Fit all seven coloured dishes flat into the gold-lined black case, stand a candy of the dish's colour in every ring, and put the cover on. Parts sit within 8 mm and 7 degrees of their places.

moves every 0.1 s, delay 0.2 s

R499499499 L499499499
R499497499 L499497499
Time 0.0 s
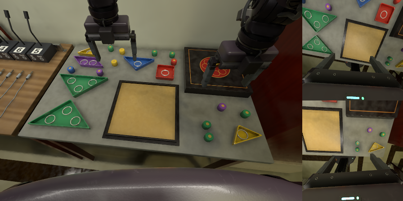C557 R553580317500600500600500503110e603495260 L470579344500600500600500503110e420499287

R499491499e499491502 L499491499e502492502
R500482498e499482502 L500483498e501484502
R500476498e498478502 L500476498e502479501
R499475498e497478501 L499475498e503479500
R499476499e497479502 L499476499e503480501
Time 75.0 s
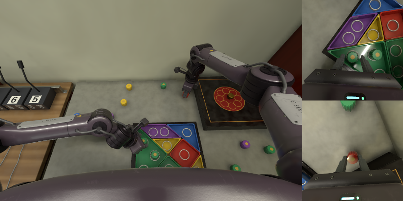C557 R551669372500600500546500589035e574571308 L490663300532592521553500415050e392586276

R495477463e535491488 L473499520496500506500e496486506
R493489451e535491485 L462500528495500508500e494482506
R492496443e532494483 L456501532495500509500e495484506
R490498439e528492484 L453501534494500509500
R490500438e523493485 L452501535494500510500
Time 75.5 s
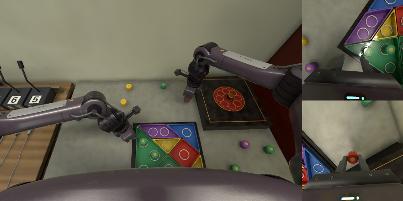C557 R548658357500600500546500589035e592566302 L478660309524596515553500415050e390580279

R491500438e519494486 L453501535494500510500
R491500438e514494489 L458502532494500509500
R490500438 L462503528495500509500e509486516
R490500438 L472502520497500507500e509483516
R491500438 L482499513499500504500e506486511
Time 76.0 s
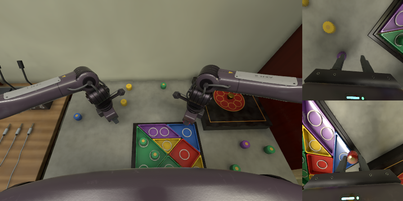C557 R543658321500600501546499589035e605562293 L450661330506600502553499415050e390573283

R492500443 L491498505499500502500e505494507
R492499449e498505501 L497499501500500501500e503498503
R494499462e495499505
R496500477e494497506
R499500489e497500502
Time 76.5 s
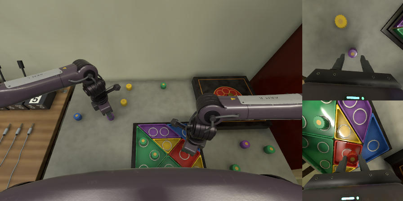C557 R538658290500600500546500589035e608565290 L443661335500600500553500415050e392567288

hold
hold
hold
hold
hold
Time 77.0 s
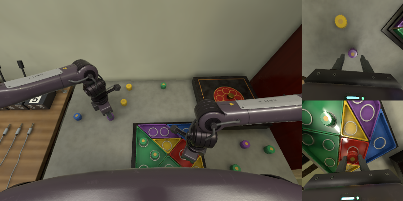C557 R538658286500600500546500589035e607565291 L443661335500600500553500415050e392567288

hold
R500500500
L500499499
R501500499
hold
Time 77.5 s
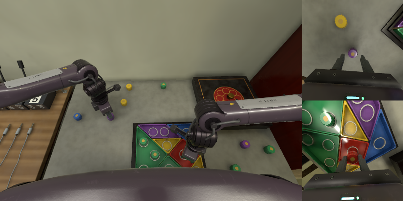C557 R538658286500600500546500589035e607565291 L443661335500600500553500415050e393567288

hold
R499503499 L500503499
R499507499 L499508499
R500510499 L499512499
R500513499 L500513499
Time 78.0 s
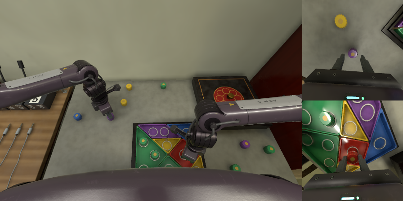C557 R538659286500600500546500589035e607565291 L443662335500600500553500415050e393567288

R500513499 L501512499
R500510499 L500510499
R500507499 L500507498
R500504499 L500504499
hold
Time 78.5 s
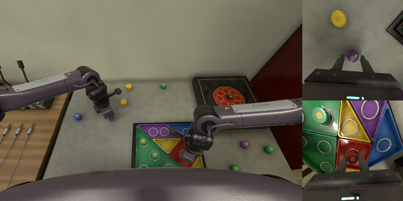C557 R538666286500600500546500589035e607568290 L443669335500600500553500415050e394570288

R500500499
hold
hold
hold
R500499499500500500515 L500499499500500500483
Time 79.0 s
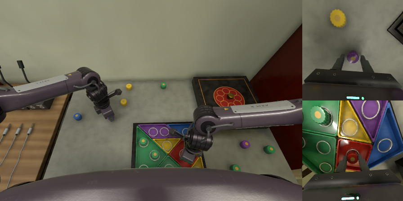C557 R538666286500600500546500589035e607569290 L443670335500600500553500415050e394571288

hold
hold
hold
hold
hold
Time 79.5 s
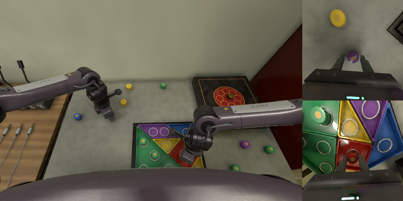C557 R538666286500600500546500589035e607569290 L443670335500600500553500415043e394571288

R500498499
R500489499 L500495499
R501480501 L500488498
R500484509 L500477492
R499493520 L501470484
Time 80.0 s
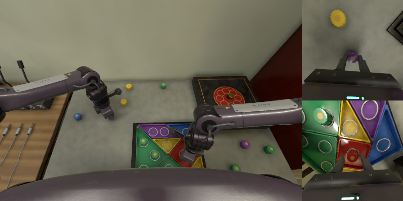C557 R538664286500600500546500589050e607568290 L443669335500600500553500415035e394570288

R499498538e494491509 L501477472e487485491
R500500554e490490512 L502489461e486486489
R499500562 L502497459e487494487
R499499564 L501499462e489499487
R499498564 L501497472
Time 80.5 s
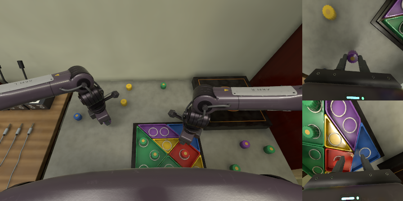C557 R538660303500600500546500589050e605563294 L443658324500600500553500415035e387564283

R499496563 L501495482
R499494559 L501496491
R500493552
R500493538e480494512 L500499499
R501496522
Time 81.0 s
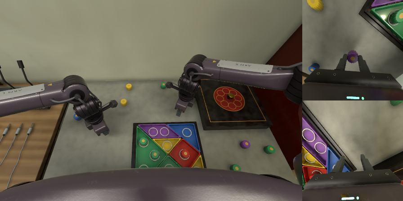C557 R537659338500600499546501589050e594561302 L444657311500600500553500415035e383563278

R501498509
hold
hold
hold
hold
